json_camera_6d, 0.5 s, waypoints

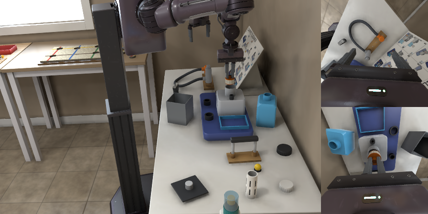R 318 -145 1525, 9 87 49, -99 5 10, 13. L 227 -403 1924, 9 87 49, 85 -32 42, 110. Base. Camera 872, -8 -87 -49
{"right": {"position": [0.318, -0.145, 1.525], "rotation": [-0.064, 0.492, -0.868, -0.994, 0.046, 0.100], "gripper": 0.013}, "left": {"position": [0.227, -0.403, 1.924], "rotation": [-0.518, -0.374, 0.769, 0.850, -0.323, 0.416], "gripper": 0.110}, "base": [0.000, 0.000, 0.000]}

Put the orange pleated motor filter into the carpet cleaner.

{"right": {"position": [0.320, -0.144, 1.525], "rotation": [-0.075, 0.493, -0.867, -0.993, 0.039, 0.108], "gripper": 0.011}, "left": {"position": [0.229, -0.402, 1.924], "rotation": [-0.518, -0.375, 0.769, 0.850, -0.321, 0.416], "gripper": 0.110}, "base": [0.000, 0.000, 0.000]}
